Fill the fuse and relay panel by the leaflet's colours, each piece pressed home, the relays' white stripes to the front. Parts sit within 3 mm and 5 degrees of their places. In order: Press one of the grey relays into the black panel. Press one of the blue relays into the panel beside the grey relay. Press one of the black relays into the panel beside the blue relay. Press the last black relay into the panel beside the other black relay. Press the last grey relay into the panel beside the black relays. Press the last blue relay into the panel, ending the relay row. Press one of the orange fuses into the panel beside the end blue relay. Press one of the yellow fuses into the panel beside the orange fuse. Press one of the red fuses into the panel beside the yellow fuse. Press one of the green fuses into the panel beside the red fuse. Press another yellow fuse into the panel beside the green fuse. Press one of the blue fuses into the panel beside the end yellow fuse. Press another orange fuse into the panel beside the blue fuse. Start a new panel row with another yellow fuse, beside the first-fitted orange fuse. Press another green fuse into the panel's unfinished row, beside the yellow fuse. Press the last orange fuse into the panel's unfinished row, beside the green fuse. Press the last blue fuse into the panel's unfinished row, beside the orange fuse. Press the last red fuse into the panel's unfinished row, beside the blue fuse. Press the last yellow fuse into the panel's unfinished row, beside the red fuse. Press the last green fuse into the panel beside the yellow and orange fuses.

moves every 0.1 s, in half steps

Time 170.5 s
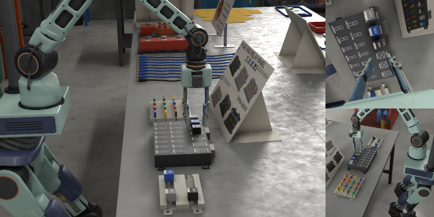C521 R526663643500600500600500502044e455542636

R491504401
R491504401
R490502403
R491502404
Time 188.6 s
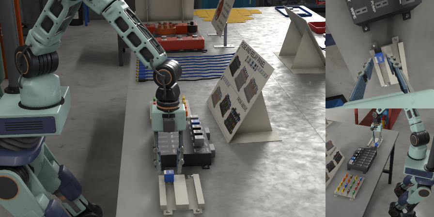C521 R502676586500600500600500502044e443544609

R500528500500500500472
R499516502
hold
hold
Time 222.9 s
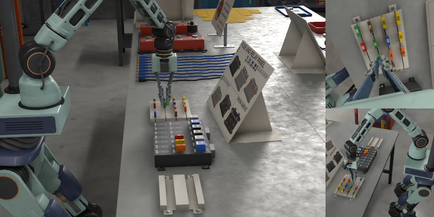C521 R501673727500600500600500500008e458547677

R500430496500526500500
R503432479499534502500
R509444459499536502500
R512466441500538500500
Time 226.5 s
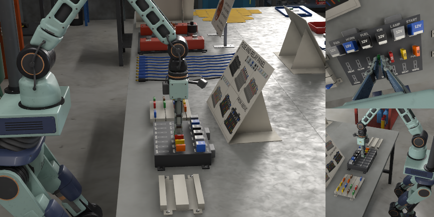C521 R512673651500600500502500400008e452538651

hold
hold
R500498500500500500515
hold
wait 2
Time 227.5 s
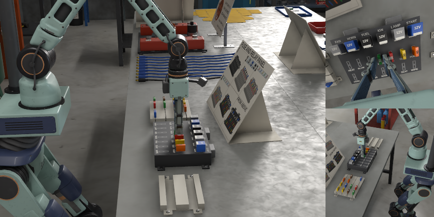C521 R512671651500600500506500400023e452537651

R500456516500470500500
R504458543500464500500
R508472568500462500500
R510488581500462500500
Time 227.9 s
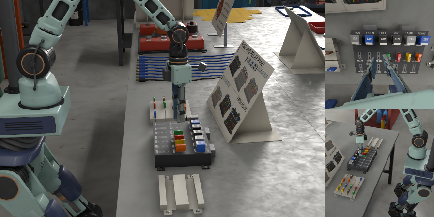C521 R513663661501600500533500406023e447534652

R511500588499462502500
R508504589499462502500
R508504589500462500500
R508502589503462499500
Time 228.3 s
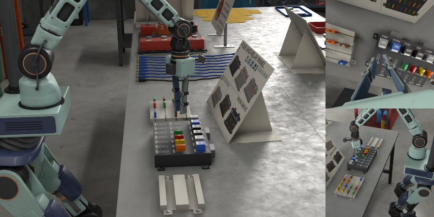C521 R515664681500600500559500419023e451537659

R511502588503462499500
R510504590500460500500
R510504590500462500500
R508504589501462498500
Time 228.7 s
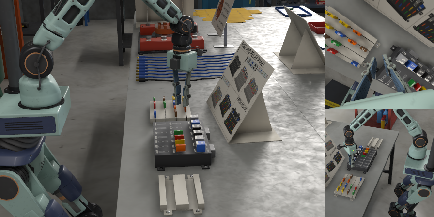C521 R517665701500600500580500440023e455542665

R508502589503462499500
R508502589502462501500
R510504590500460500500
R510508590501460498500
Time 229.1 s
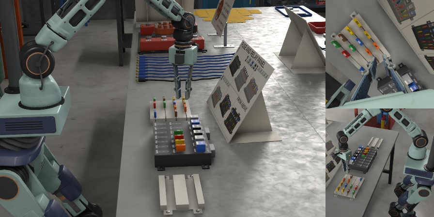C521 R519665721500600500594500467023e460548673

R509514587503462499500
R510522585501462498500
R509528571501464498500
R504530550500466500500
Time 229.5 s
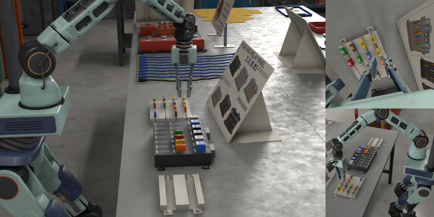C521 R521670737500600500600500491023e465558682

R503524527502476501500
R500512512503490499500
hold
R500498500501500498500
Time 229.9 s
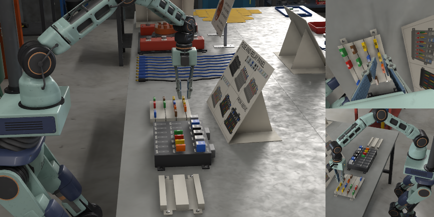C521 R521673740500600500600500502023e467561684

hold
hold
R500516500
R500530500
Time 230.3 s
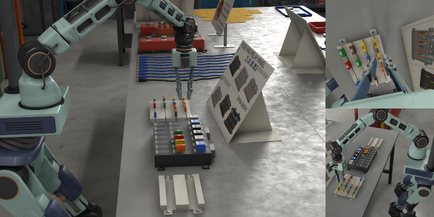C521 R521675740500600500600500502023e467562684

R500534500
R500526500500500500477
R500514500
R500504500
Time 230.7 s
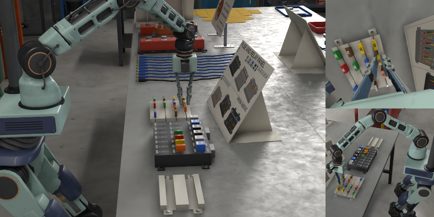C521 R521680740500600500600500502010e469565685

hold
hold
hold
hold
R500478500
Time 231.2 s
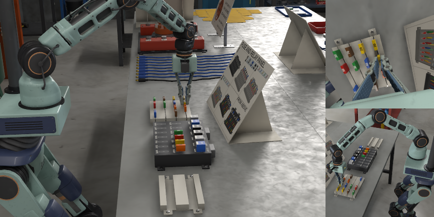C521 R521680740500600500600500502008e469564685

R500454500500502500500
R499434497500514500500
R499428493499526502500
R497432476499534502500
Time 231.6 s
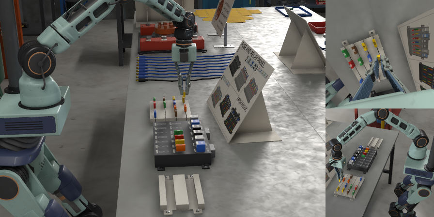C521 R521667740500600501600500492008e465558683

R496444457500536500500
R494466437500538500500
R494488424499538502500
R494500419499538502500
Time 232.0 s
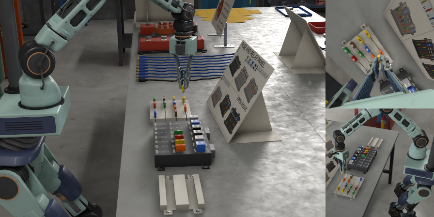C521 R520659727500600501593500464008e459548676

R493502418499540502500
R493502418497540501500
R493502421499538502500
R493502421500538500500
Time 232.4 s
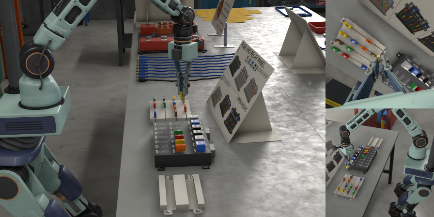C521 R518659709500600500579500438008e455542669

R493502418498538499500
R493502418497538501500
R494502419499538502500
R493502421500538500500
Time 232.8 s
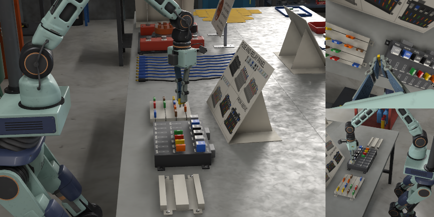C521 R517660693500600500560500420008e451538663

R494502419500540500500
R493502421499538502500
R493504421499538502500
R491514422497538501500
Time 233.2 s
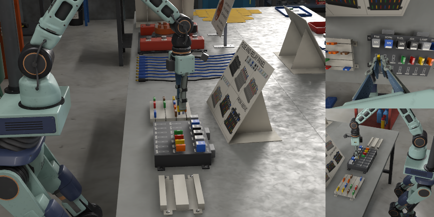C521 R515660673500600500531501405008e448535658

R487522429498538499500
R488530448498534499500
R491532467500530500500
R493522487500518500500
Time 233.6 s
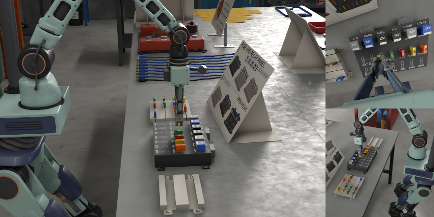C521 R513666661500600500504500400008e449536655

hold
hold
hold
R500508496
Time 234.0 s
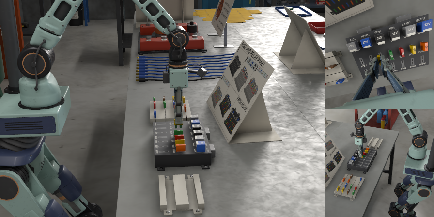C521 R512667661500600500502500400008e449536655

R497518494
R496524495
R498524499
R500524500
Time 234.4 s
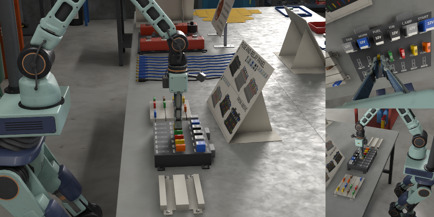C521 R512671660500600500502500400008e452537655

R502526501
R503522499
R503520499
R501506498
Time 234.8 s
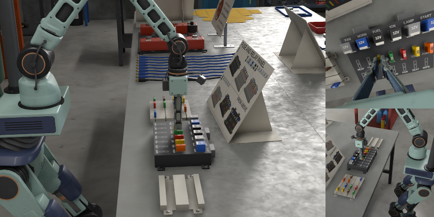C521 R512673660500600500502500400008e453538655

R501500498
R501498498
hold
hold
R501498498500500500515
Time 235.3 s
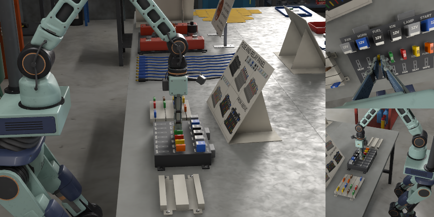C521 R512673660500600500502500400008e453538655

hold
hold
hold
hold
hold
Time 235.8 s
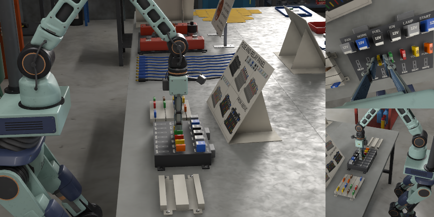C521 R512673660500600500502500400023e452538655

R500488500500492500500
R500468500500480500500
R497458510500470500500
R492460527500464500500
